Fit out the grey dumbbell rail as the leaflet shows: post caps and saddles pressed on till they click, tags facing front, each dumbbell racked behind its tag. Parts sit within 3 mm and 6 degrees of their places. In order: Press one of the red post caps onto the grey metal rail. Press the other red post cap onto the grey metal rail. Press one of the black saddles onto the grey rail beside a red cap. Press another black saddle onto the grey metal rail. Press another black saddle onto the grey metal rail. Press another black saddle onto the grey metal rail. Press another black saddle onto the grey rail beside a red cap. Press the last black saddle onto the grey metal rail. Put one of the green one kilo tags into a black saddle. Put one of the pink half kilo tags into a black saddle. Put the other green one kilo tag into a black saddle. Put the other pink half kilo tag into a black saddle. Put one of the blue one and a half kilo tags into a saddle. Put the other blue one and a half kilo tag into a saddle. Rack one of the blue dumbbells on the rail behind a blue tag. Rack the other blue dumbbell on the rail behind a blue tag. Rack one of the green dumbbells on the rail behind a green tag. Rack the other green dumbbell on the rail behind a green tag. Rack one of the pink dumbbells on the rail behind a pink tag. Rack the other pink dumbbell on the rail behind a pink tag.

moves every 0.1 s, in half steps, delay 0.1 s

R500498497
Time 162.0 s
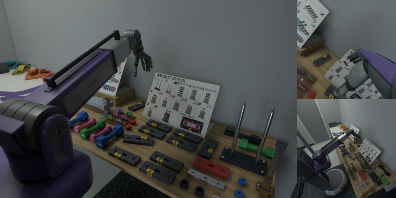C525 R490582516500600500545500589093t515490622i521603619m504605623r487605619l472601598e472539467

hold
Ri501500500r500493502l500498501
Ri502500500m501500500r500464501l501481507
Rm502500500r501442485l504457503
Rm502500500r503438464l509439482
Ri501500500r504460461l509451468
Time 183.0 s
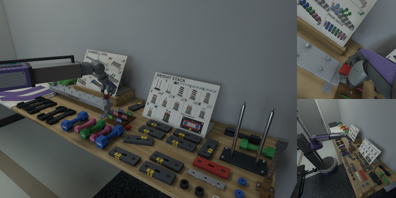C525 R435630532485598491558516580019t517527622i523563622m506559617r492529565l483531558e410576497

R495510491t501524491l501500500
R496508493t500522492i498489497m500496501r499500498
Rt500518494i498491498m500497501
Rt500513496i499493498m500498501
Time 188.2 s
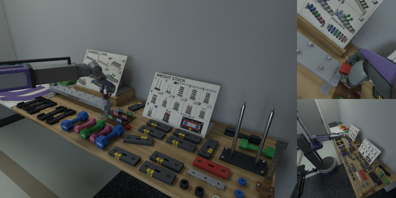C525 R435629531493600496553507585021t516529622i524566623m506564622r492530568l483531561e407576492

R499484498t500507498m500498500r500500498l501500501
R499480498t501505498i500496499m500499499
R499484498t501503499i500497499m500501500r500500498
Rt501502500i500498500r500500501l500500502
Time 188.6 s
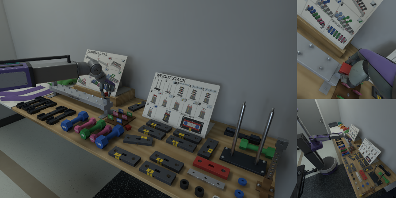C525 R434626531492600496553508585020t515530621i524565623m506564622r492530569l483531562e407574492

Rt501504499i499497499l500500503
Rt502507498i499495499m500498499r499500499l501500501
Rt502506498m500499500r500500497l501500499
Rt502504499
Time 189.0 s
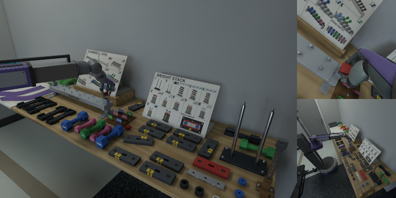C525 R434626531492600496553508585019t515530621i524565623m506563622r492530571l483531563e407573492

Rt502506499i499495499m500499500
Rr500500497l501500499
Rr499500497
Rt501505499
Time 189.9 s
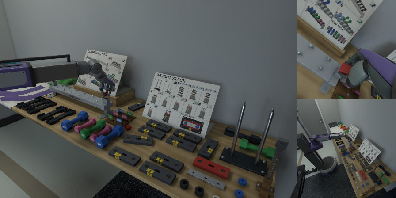C525 R434626531492600496553508585021t515528622i524565623m506564622r492530569l483531562e407573492

R467494519505500503500l500501504
R453496531508500504500t500502499r500501502
R438506541512500506500i500499500l500500503
R429518545513500507500r500500501
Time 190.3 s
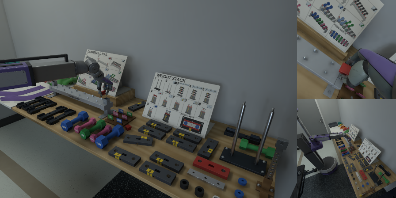C525 R429625535491600499553506585022t515528622i523565623m506565623r491530574l482532566e402573494

R432536543512500506500
R444546535509500505500m500501500r500500501
R459540526508500504500l501501501
R476528515505500503500
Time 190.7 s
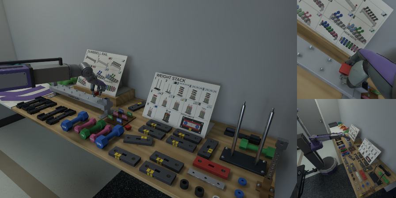C525 R415632544487599506552501585022t515528622i524565623m506565623r492531576l482531568e392580498

R487516506
R496510501
R499510498
R500512497m500499500
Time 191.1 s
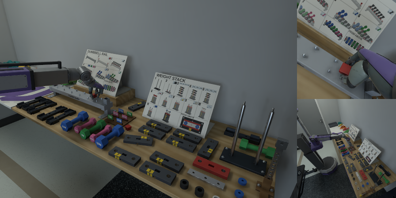C525 R412636546486599509552500585023t515528622i524565623m506566623r492531576l482532568e390585499

R500512497r500500499
R500512497t501504500i500498500
Rt501505499r500499497l500500499
Rt502506498i500497499r500499496l501500498
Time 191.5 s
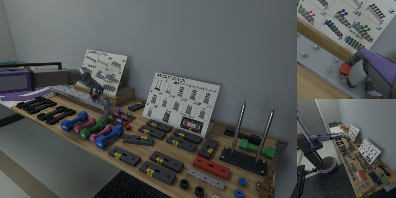C525 R412637546486599509552499585022t515528622i524565623m506565622r492531576l482532568e390586499

Rt501504499
hold
Rt501505499i499496499m500499500
Rt502509497i499494499m500497499r500499496l501499498
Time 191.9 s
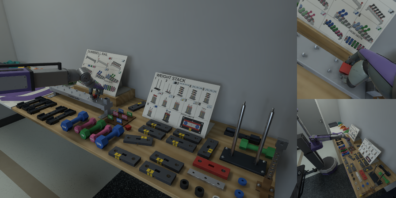C525 R412637546486599510552499585021t515529622i524565623m506565622r492530574l483532566e389586499

Rt502510497l501499496
R499506496t501505499i499497500m500498500r500500498l500500499
R497500497t500499501i500499500m500501501r500501502l500501502
R499498498t500498501i500500499m500502501
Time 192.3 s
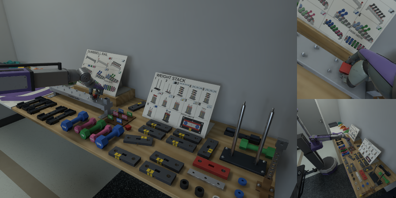C525 R412638546486599509552499585019t516531621i524566623m507564621r492529571l483531563e390586499

R499498498t500498500i500500499
Ri500501500m500503501
Rt500498500i500502500
Rt500495500i500505500m500508501
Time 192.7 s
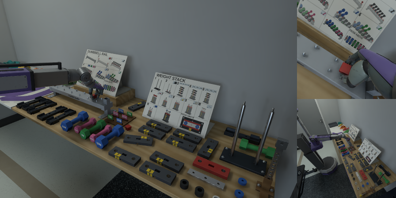C525 R412637546486599509552500585022t515528622i524566623m506564622r492531574l483532565e390586499

Rt500492500i500509500m500514501r499500502l500500502
Rt500492500i500509500m500516501l500500504
Rt500494500m500514500r499501503
Rm499510500r500501502
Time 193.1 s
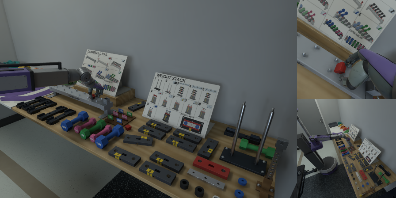C525 R412637546486599509552500585039t515521622i524575623m506575622r492531575l482532567e390586499

Rl500501502
Rr500500501l500501502
Rm500500501
Rm500498501
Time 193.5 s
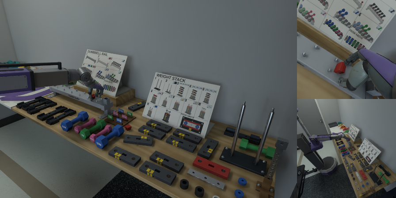C525 R412637546486599509552500585047t515518622i524577623m506584622r491532578l482532570e390586499

Rm500497501
Rm500496501
R500498500m500495501
R500492497m501495500
R500482497m501495500
R499468498
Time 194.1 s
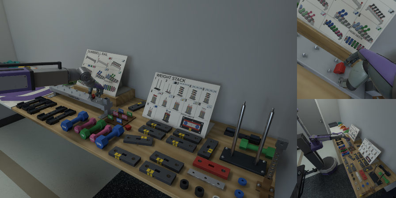C525 R412636546486599509552500585045t515518622i524577623m506579623r491531579l482532570e390585499

R499464498
R497474500499500496500
R496484501496500488500
R491490502489498478500
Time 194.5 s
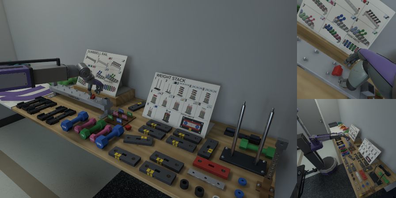C525 R412631546488599508553500585044t515518622i524577623m507577623r491531579l482532570e389580499

R488490504485498466500
R482492507479498452500m499501499
R479494506475498443500
R477496506475496438500
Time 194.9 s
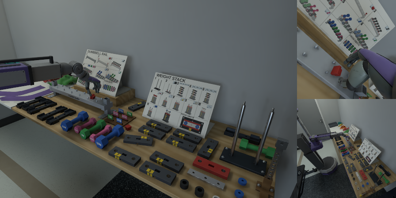C525 R410629547514599496551496586044t515518622i524577623m506577623r491531579l482532570e378578503

R478500508475494435500
R478502508475496435500
R479504506477496436500
R481504505482496443500
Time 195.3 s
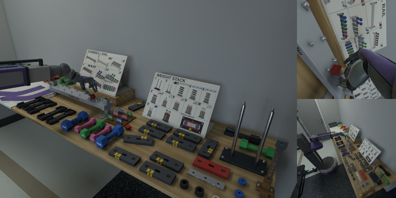C525 R408629548554582481546490588044t515518622i524577623m506578622r491531579l482532570e359584509

R485504504485496453500
R490502503489498468500
R494502502494498479500
hold
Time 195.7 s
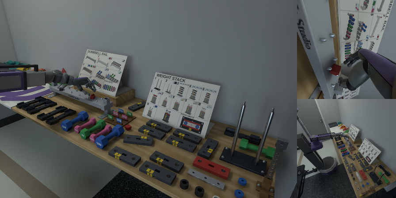C525 R406629549576561476540486591044t515518622i524577623m506578622r491531579l482532570e348594512

hold
hold
R500498497
hold
R502496496
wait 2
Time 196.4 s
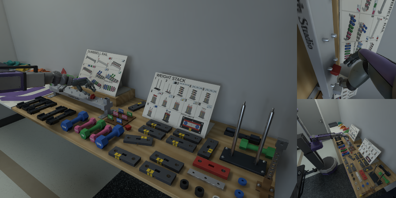C525 R405629549577558476539486591044t515518622i524577623m506578622r491531579l482532570e347595512

hold
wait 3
R499506498497500503500
R499512498495498507500
R499522498
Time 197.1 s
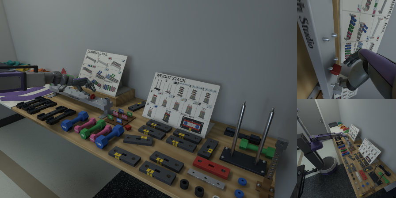C525 R405630548577559475539488591044t515518622i524577623m506578622r491531579l482532570e347595512

R500526497
R500526497
R502518499
R502508499
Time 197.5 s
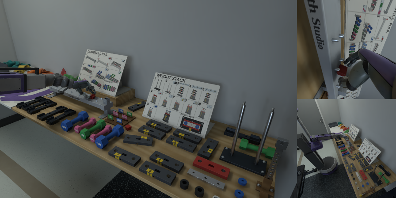C525 R405635548576560475539489591044t515518622i524577623m506578622r491531579l482532570e348598512

hold
R499500498
Ri499500500
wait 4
Ri501500500
hold
hold
R500500500t500503500i500497500m500497500
Rt500507500i500493500m500494500
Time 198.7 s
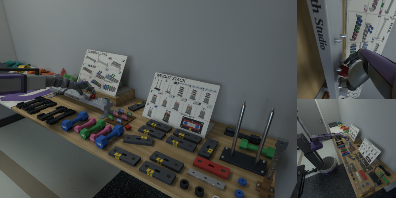C525 R405636548576560475539489591044t515518622i524577623m506577622r491531579l482532570e348599513

Rt500510500i500490500m500491500
Rt500504500i500494500m500496500
Rt500506498i500496499m500497499r500499498l501500499
Rt501514496i500494499m500493498r500499496l501499497
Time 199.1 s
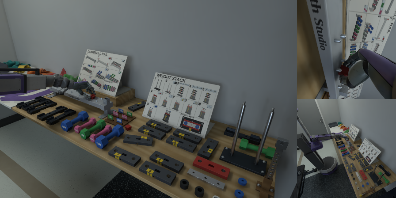C525 R405636549576560475539489591029t515525622i523569623m506570623r491531579l482532570e348600513

Rt502523492i499489498m500489497l502499496
Ri499489498m500489497r500499496l502499496
Rt502521492i499488497m500488496r500499496l502499496
Rt501518494i499490498m500490497r500499496l501499496
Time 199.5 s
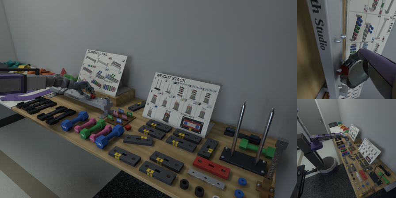C525 R405636549576560475539489591025t515528621i523568623m506569622r492530575l483531566e348600513

Rt501514496i500492499m500492498r500499496l501499496
Rr500499496l501499496
Ri500492498r500499496
Rt502518494i499491498m499491497r500499496l500500498
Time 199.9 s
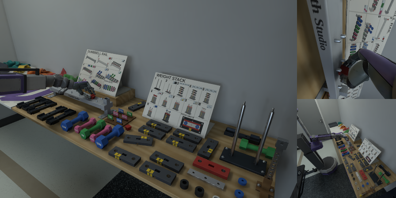C525 R405636549576560475539489591025t515528622i523567623m507569623r492529570l484530560e348600513

Rt502520493i499490498m499490497r500499496
Rt503523492i499489498m499489496r500499496l500501499
R502494499t502516495i499493498m500492497r500500496l500501499
R502488499t502518494i499492498m500491497
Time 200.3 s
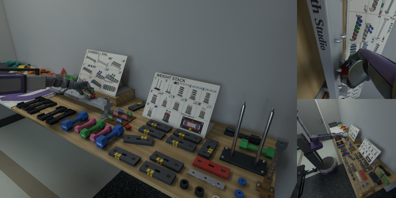C525 R405636549576560475539489591025t515528622i523567623m506568623r492528567l483530558e348600513

R500478497t502515495i499493498m500492497l500501499
R500472497r500500497
R500476497
R502482499500500503500t501516495m500493498r500501498
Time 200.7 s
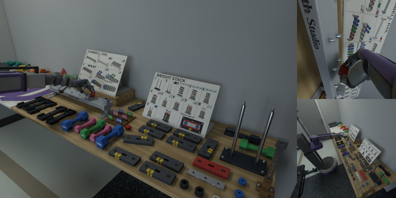C525 R405632549576560475539489592025t516528622i523568623m506568622r492528565l483531556e348597512

R506476495502502506500
R514468491504502512500
R523464484508504522500
R533464481512506531500
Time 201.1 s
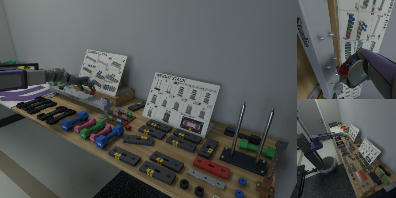C525 R407627548572565475540490591025t516528622i523568623m507568623r492529564l483531556e349591512

R545472473518508542500
R552480468522508549500t500515495m499492497
R557486466526508554500t500516495i499492499
R559490465527508555500t501519493i499490498m499490496
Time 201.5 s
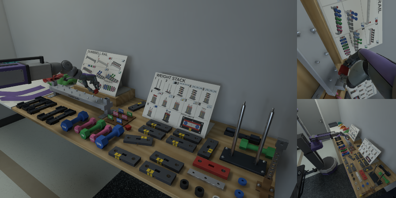C525 R415623543548586482548492587025t516528622i523568623m506568622r492529564l483531556e363580506

R562494462530510556500t501521492i499489498m500489496
R561496464531510554500t502522492
R558498463532510552500
R555500466529508548500i499489497
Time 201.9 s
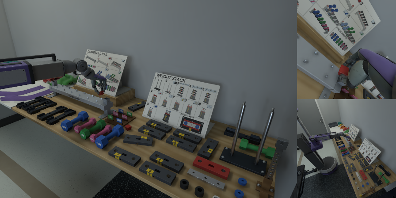C525 R426623536511599499556494583025t516528622i523567623m506568622r492529564l483531556e387573496

R546502471526508541500
R538504477522506534500
R523504484516504523500
R514504489510504512500t500515495i499493499m499493498
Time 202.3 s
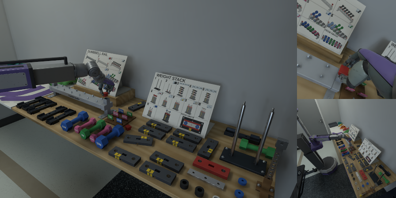C525 R434623531485597516561496579025t516528622i523567623m506568622r492529564l483531556e405575486

R505502493505502506500
hold
Rt501515495m500492497
hold
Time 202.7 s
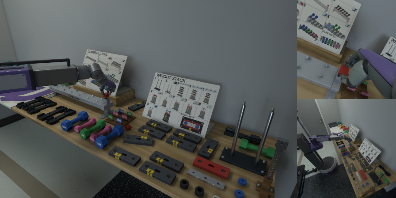C525 R435624530480596520562496578025t515528622i523568623m506568623r492529564l483531556e409576483

hold
hold
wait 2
R500508500503496497500
R500518500506494498500
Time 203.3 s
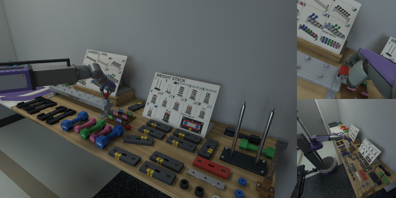C525 R435624530481596520562496578025t515528622i523568623m506568622r492529564l483531556e409576483

R500522500
R499518498
R499518498
R499518498t502516495i499492498m500491497
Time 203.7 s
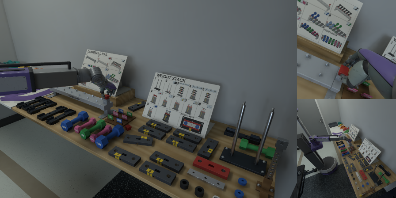C525 R435628531481596522560494580025t515528622i523567623m506568622r492529564l483531556e410581482

R500518500t501515495m500492497
R500518500t501516495
Rt501519494i499491498m499491497
Rt502521493i499490498m499490497
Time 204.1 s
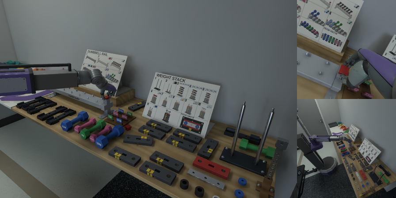C525 R435630531481596522560493580025t516527621i523567623m507568622r492529564l483531556e410583482

R498504501t501522493m499489497
R498496501
R498492501i499489497m499489496
R500490500
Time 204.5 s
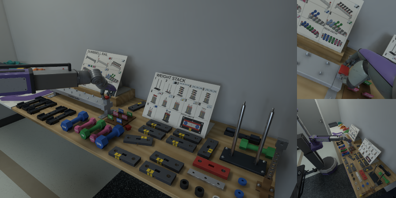C525 R435630531481596522560494580025t515528621i523567623m506568622r492529564l483531556e410582482

Rt502519494i499491498m500490497
Rt503521492i499490498m500489496
Rt503523492
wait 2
R499496498t501512497i500495499m500494498
R499500498t500500499i500500499m501500500r500501500
Rt500499500i500501500m500501500r500500499
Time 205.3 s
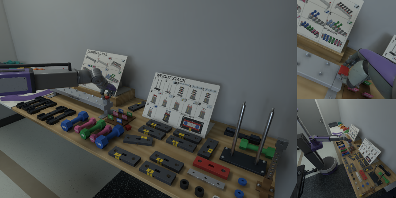C525 R435629531481596521560494580025t515527622i523567623m506568622r492529564l483531556e410582482

R499500498r500499500
Rt500499500i500501500m499501500r500499500
Ri500501500m500501500
Rt500495500i500505500m500505500
Rt500493500i500508500m500508500r500500503l500500502
R502492496499500498500m500506500r499502509l500500509
